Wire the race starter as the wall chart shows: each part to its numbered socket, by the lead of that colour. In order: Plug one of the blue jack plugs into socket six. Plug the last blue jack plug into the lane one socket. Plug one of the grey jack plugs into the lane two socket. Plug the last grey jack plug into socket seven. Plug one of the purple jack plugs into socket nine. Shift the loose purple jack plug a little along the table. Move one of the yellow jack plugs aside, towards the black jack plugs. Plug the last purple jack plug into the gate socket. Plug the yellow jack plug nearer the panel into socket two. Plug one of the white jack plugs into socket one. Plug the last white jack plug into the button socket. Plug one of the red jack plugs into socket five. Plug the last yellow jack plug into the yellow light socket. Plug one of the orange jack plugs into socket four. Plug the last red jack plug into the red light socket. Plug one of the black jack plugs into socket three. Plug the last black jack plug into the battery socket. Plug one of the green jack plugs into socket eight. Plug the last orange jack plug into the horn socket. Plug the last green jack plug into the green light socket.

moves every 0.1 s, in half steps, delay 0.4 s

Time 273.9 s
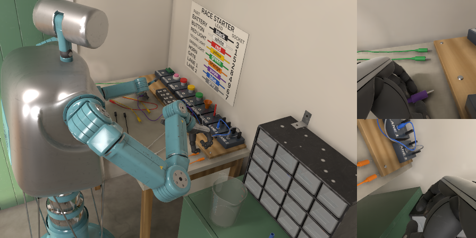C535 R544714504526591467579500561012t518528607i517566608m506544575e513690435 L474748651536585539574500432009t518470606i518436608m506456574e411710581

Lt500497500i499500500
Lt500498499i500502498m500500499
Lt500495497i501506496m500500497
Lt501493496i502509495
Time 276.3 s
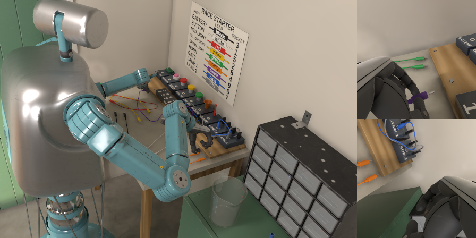C535 R544714504526591467579500561012t518528607i517566608m506544575e513690435 L478734644535589529564500423001t518465606i519444608m506455563e411708583

L545458437496558534500
L547462436500558533500t501491496e545468518
L548464435505558533500t501492497i501508496
L548468438506558532500t501491496
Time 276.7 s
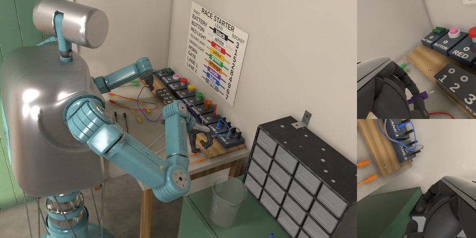C535 R544714504526591467579500561012t518528607i517566608m506544575e513690435 L486722629522597506525501403001t518465606i519444608m506455563e416704588

L548470438511558531500t501492497
L550474437514558529500t500496498i500505497
L550476437517558527500
L549480440521558525500
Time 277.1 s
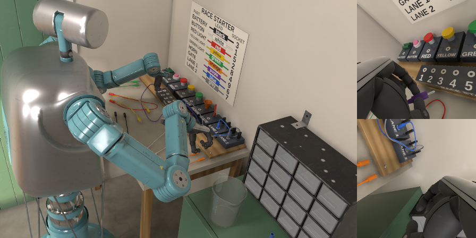C535 R544714504526591467579500561012t518528607i517566608m506544575e513690435 L495714615498600503482503402001t518465606i519444608m506455563e425698591

L548482442524558522500t500495498
L549484444526558519500
L551488446527558516500
L550490448529558512500t500494497i501506497e519480500
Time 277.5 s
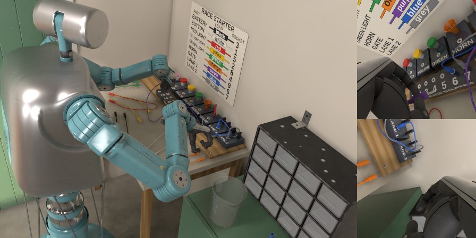C535 R544714504526591467579500561012t518528607i517566608m506544575e513690435 L505708602480596519441503419001t518465606i519444608m506455563e436691590

L550494453530558506500t500495497i501505497e512482504
L552498459531558504500t500494497i501506497
L555502464532558501500t501493497i502507496
L556510473532558498500t501492496i502508495
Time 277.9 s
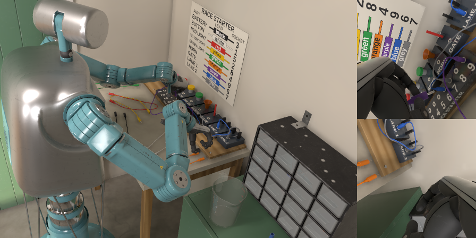C535 R544714504526591467579500561012t518528607i517566608m506544575e513690435 L516704591480586547412505453001t518465606i519444608m506455563e443687588

L561516484532560494500t501491496i502509495
L569526500530560490500t501490495i501510494
L577536516527556487500
L580548539520542490500
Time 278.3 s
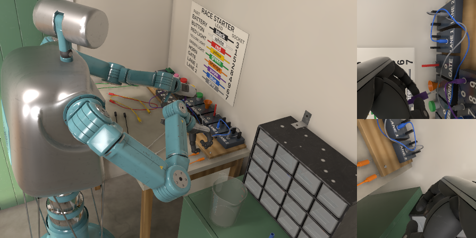C535 R544714504526591467579500561012t518528607i517566608m506544575e513690435 L528703582502571570400507496001t518465606i519444608m506455563e445683589

L578556557510526493500
L564550561502512496500e521492481
L545542554e524490478
L528528539499502498500
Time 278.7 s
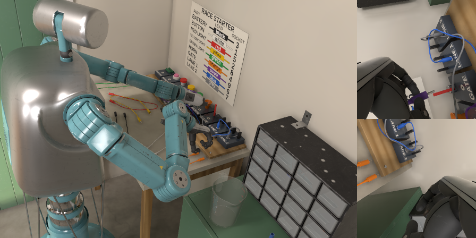C535 R544714504526591467579500561012t518528607i517566608m506544575e513690435 L545707582538552577409508540001t518465606i519444608m506455563e443682592

L516518525
Lt501491496i502508495
L502502506t500494497i501506497
Lt500495498i501505498
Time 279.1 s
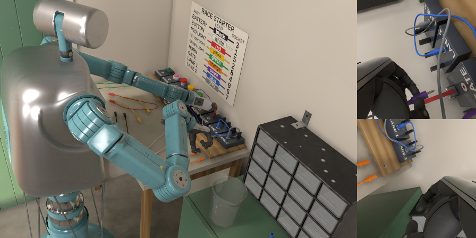C535 R544714504526591467579500561012t518528607i517566608m506544575e513690435 L559717593548547574414508551001t518465606i519444608m506455563e447681588

hold
Li501505497
hold
hold
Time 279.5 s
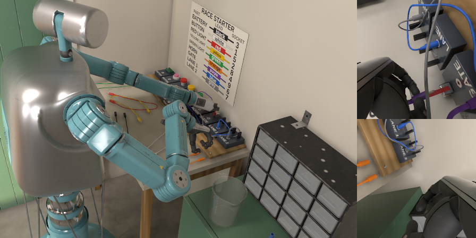C535 R544714504526591467579500561012t518528607i517566608m506544575e512690435 L561720596549547574415508551001t518465606i519444608m506455563e448681586

L500496500
L499492498
L499484498
L499480498
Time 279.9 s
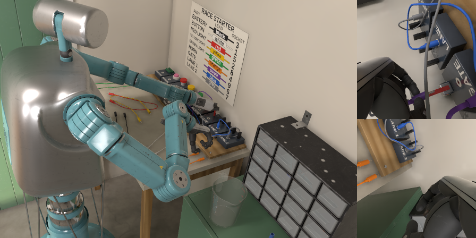C535 R544714504526591467579500561012t518528607i517566608m506544575e512690435 L561720597549547574415508551001t518465607i519444609m506455563e448681586

L499484498
L500490500
hold
L500498500
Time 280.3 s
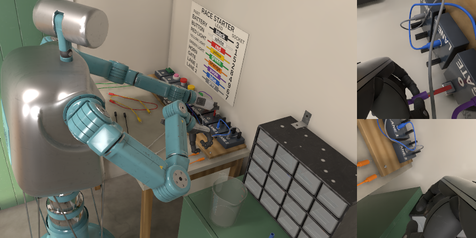C535 R544714504526591467579500561012t518528607i517566608m506544575e512690435 L561718596549547574414508551001t518465607i519444609m506455563e448680587

hold
hold
L499502498500496500500
L499506498503492501500
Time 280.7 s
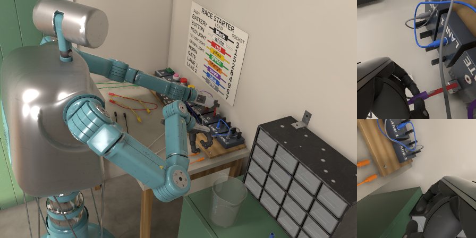C535 R544714504526591467579500561012t518528607i517566608m506544575e512690435 L561715596549547574414508551001t518465607i519444609m506455563e448679588

L499510496506486501500
L499512496507482503500
L498514497507480503500
L498512497507480503500
L501508497507484503500
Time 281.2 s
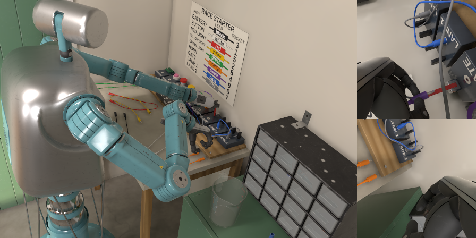C535 R544714504526591467579500561012t518528607i517566608m506544575e512690435 L561716596546546575413508549001t518465607i519444609m506455563e448679587

L501506497504490502500
hold
hold
hold
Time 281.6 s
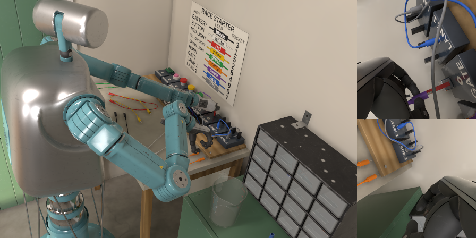C535 R544714504526591467579500561012t518528607i517566608m506544575e513690435 L560718596534543583407504536001t518465607i519444609m506455563e452681580

hold
L500508500i501506496
L500516500t500494497
L500526500502500499500
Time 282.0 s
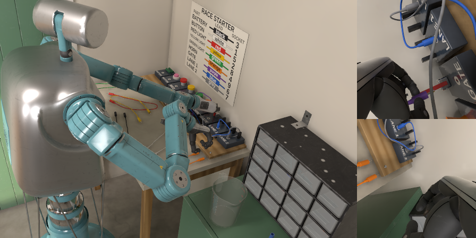C535 R544714504526591467579500561012t518528607i517566608m506544575e513690435 L560719596530542585405502532001t518465607i519444609m506455563e454681577

L500532500
L500534500
L499528498
L498520501
L500512500
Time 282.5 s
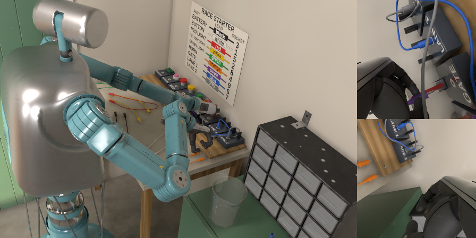C535 R544714504526591467579500561012t518528607i517566608m506544575e512690435 L560722596530542586405503532001t518465606i519444608m506455563e454682576

L500510500
L500510500
L498512501501500502500
L499512498
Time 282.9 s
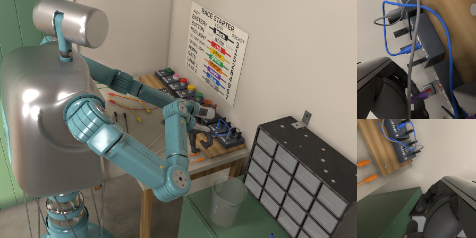C535 R544714504526591467579500561012t518528607i517566608m506544575e512690435 L560728596530541586405503532001t518465606i519444608m506455563e454683572

L499514498
L498516501t501493497i502508496
L498514501t502491496i502509495e504498499
Lt502490495i502510494e502496503
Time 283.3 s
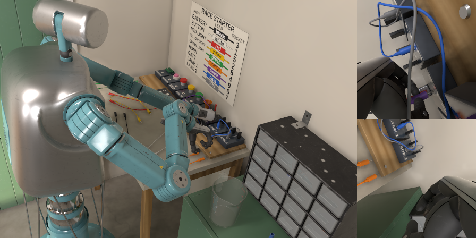C535 R544714504526591467579500561012t518528607i517566608m506544575e512690435 L559730596530541586405502532001t518465606i519444608m506455563e455683570

Lt502489494i501511493
Lt502488494i501512493
Lt503487494i502513492
Lt503486493i502515491
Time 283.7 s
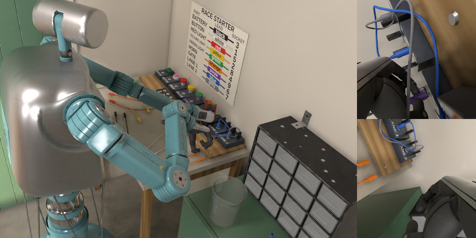C535 R544714504526591467579500561012t518528607i517566608m506544575e513690435 L560732595531541586405502533001t517465606i519444609m506455563e456683569

L498500504t503484491i501516489
L499494503t504484491
Lt503489494i503510492m500500503
Lt502498499i500500497m500501506
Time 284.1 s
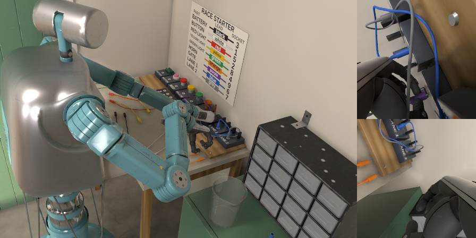C535 R544714504526591467579500561012t518528607i517566608m506544575e513690435 L560732595531541586405502533000t516465606i521444609m506455563e456683569

Lt500505500i497493498m500503509
Lt500507501i494491499m500501508
Lt500507502i497492500
Lt500503500i498497500m500499503
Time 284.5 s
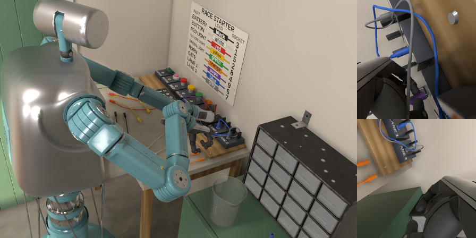C535 R544714504526591467579500561012t518528607i517566608m506544575e513690435 L560732596530541586405502532000t517465606i522444609m506455563e456683570

Li499500500
L500498500498500501500
L501496502491500504500
L503494505483500506500
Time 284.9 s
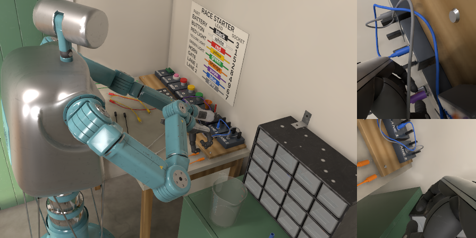C535 R544714504526591467579500561012t518528607i517566608m506544575e513690435 L559732596530541586405502532010t518471607i518435608m506457573e456683570

L503492505482500509500
L503492505482500509500
L504496502487500506500
hold
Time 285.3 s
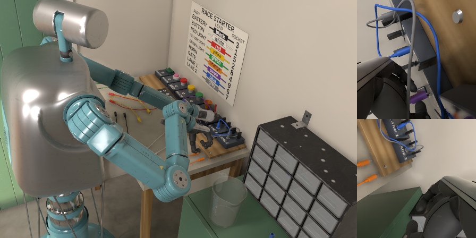C535 R544714504526591467579500561012t518528607i517566608m506544575e513690435 L559732596530544585405502532011t518471606i517435608m506457574e455683571

hold
Lt500497500i500503500
Lt500495500i501505500
hold
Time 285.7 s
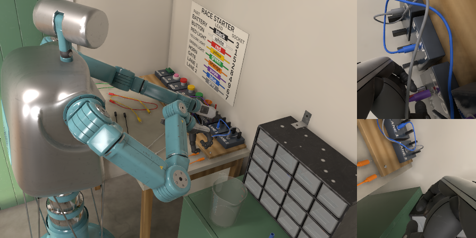C535 R544714504526591467579500561012t518528607i517566608m506544575e513690435 L560731597527556579405500532011t518471606i517435608m506457574e456680573

Li501505500
Li500505500
Lt500503500i500505500
Li500505500
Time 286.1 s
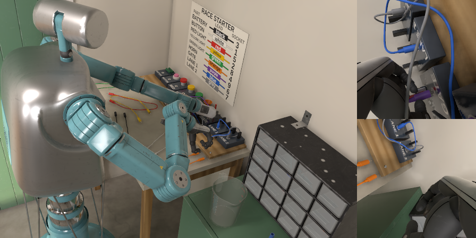C535 R544714504526591467579500561012t518528607i517566608m506544575e513690435 L560731596527556578405500532006t518468606i518438608m506457574e456680573

Lt500495497i501505497m500500499
Lt501487495i502509494m500500497
Lt502482492i503513491
Lt502484492m500500497
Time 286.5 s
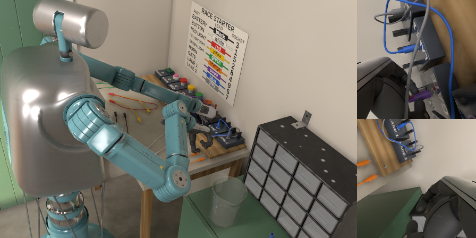C535 R544714504526591467579500561012t518528607i517566608m506544575e513690435 L560731596527556578405500532003t518468607i518443608m506457575e456680573

L497506499m500500497
L496514501t502484491i503514491m500500497
L494520502m500500497
L494524502
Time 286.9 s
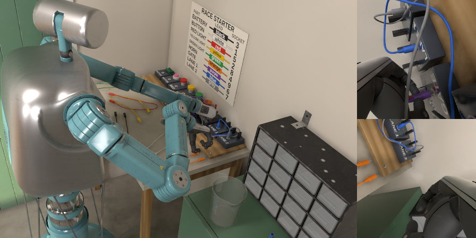C535 R544714504526591467579500561012t518528607i517566608m506544575e513690435 L560731596527556578405500532000t518466606i519445607m506457572e456680573

L494526502t503485492m500500497
L493528504
L493530504m500500497
L493528504
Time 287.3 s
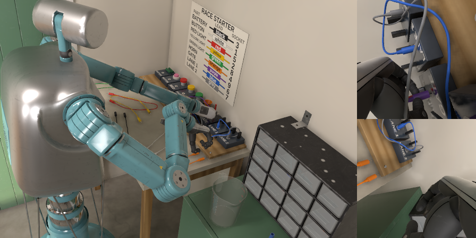C535 R544714504526591467579500561012t518528607i517566608m506544575e513690435 L560732596527556578405501533000t516465606i519444608m506457568e456680573

L495524503
L495522503m500499498
L498510504
L501500502
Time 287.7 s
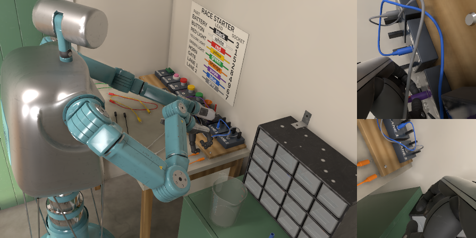C535 R544714504526591467579500561012t518528607i517566608m506544575e513690435 L560734596528556578405501533000t515464605i518444608m506456565e456681572

L501498502
hold
hold
hold
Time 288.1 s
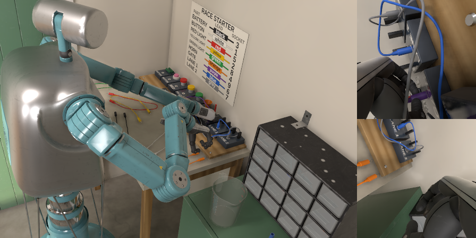C535 R544714504526591467579500561012t518528607i517566608m506544575e513690435 L560734596527556578405501532000t514464605i519444608m506456563e456681571

Lt503490495i502510493m500500503
Lt502499501i500499498m500502507
Lt502506502i499491500m500500508
L501502502t502507502i499490500m500500507
Lt502508501i499491500m500500505
Lt500504499i499497500
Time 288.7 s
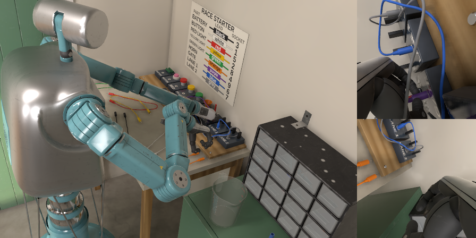C535 R544714504526591467579500561012t518528607i517566608m506544575e513690435 L560733596527556578405500532000t515465605i519444608m506456563e456681572

Lt500501499m500500502
L500498500i500501500
L497496495
L495490489
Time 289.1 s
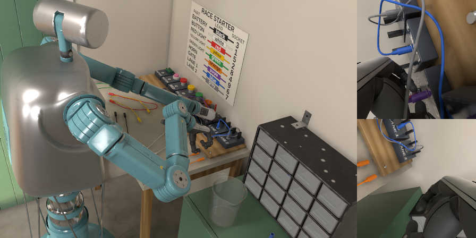C535 R544714504526591467579500561012t518528607i517566608m506544575e513690435 L560734596527556578405500532011t518471607i518434608m506457572e457681572

L494478483
L493462478
L492446481
L492434488497498499500
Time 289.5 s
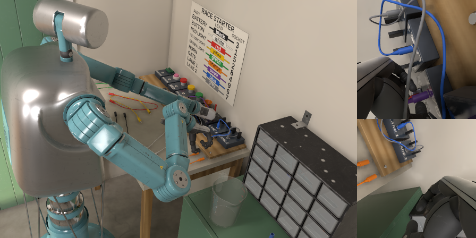C535 R544714504526591467579500561012t518528607i517566608m506544575e513690435 L560733596527556578405500532012t518473606i517434608m506457574e456681572

L482432505483490504500
L463438520468482509500e485472550
L441456534454476513500
L423472543446472512500
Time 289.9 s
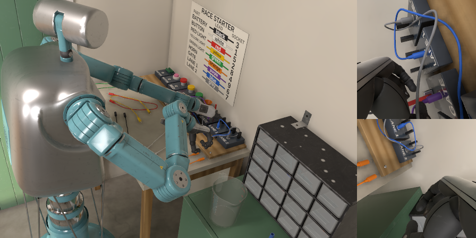C535 R544714504526591467579500561012t518528607i517566608m506544575e513690435 L558725592527556578405500532012t518473606i517434608m506457574e454681578

L410488549442470509500
L403498553441470508500
L400508555440468503500
L396514556440468499500
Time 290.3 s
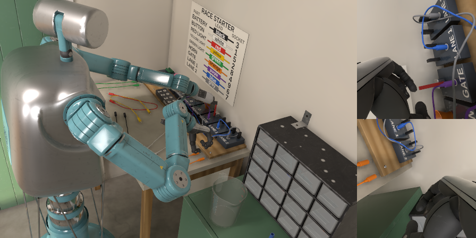C535 R544714504526591467579500561012t518528607i517566608m506544575e513690435 L550713595515573567402501521012t518472606i517434608m506457574e450676588

L393520555440468496500e391518552
L391526556439468494500
L390536555439470490500
L389544553441470486500
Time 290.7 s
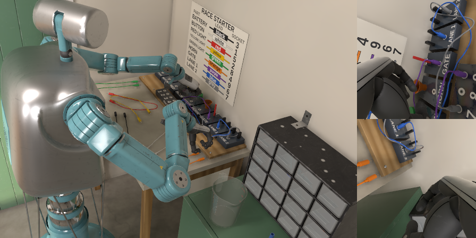C535 R544714504526591467579500561012t518528607i517566608m506544575e513690435 L529713604501595532400501499012t518472606i517434608m506457574e435679601

L390554550443468482500
L396562546446470480500
L413574535457476482500
L434580524470482486500
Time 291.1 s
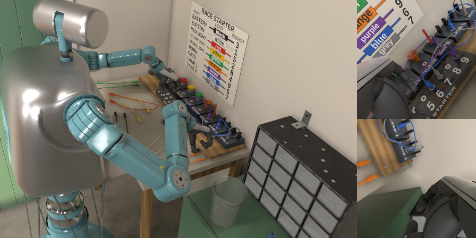C535 R544714504526591467579500561012t518528607i517566608m506544575e513690435 L506718614504599488403501476012t518472606i517434608m506457574e409683611

L462566508484490494500
L487544499
L498522497
hold
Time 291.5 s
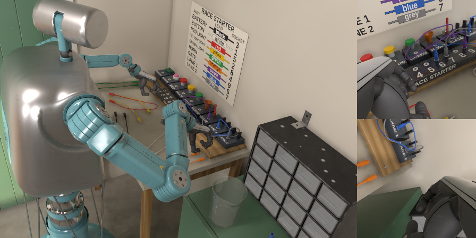C535 R544714504526591467579500561012t518528607i517566608m506544575e513690435 L485731622523586454410501456012t518472606i517434608m506457574e384686610

hold
hold
L506502491
L510504482497500499500
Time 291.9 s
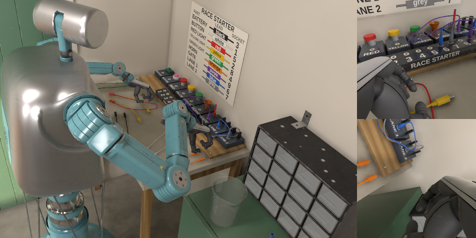C535 R544714504526591467579500561012t518528607i517566608m506544575e513690435 L480741622528582450412500452012t518472606i517434608m506457574e381689606

L514510474
L517516467499500498500
L517520467499500498500
L515524471
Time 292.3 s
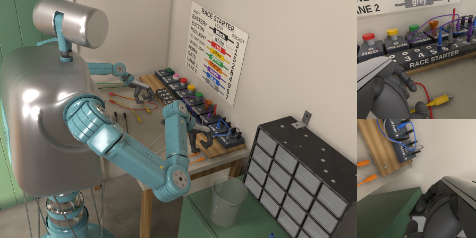C535 R544714504526591467579500561012t518528607i517566608m506544575e513690435 L481741621528582449412500452012t518472606i517434608m506457574e381690606

L511522483
L505516492
L501514497
L500512500
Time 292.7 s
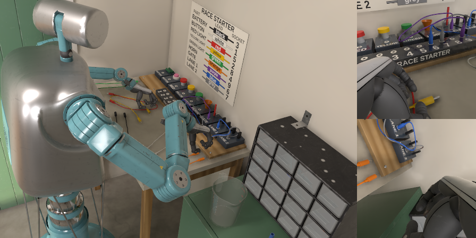C535 R544714504526591467579500561012t518528607i517566608m506544575e513690435 L484745615528581448412500452012t518472606i517434608m506457574e382692604

hold
L498504501
Lt499497500i500502500
Lt500495500i501504500
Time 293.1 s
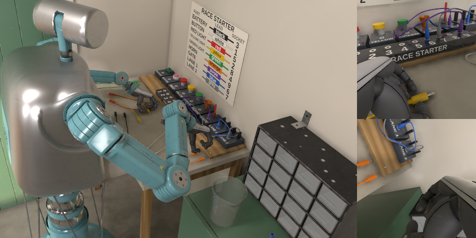C535 R544714504526591467579500561012t518528607i517566608m506544575e513690435 L485748613528581448412500452012t518472606i517434608m506457574e384695602

Li500504500
Li500504500
Lt499498500i500504500
Lt499498500i500504500
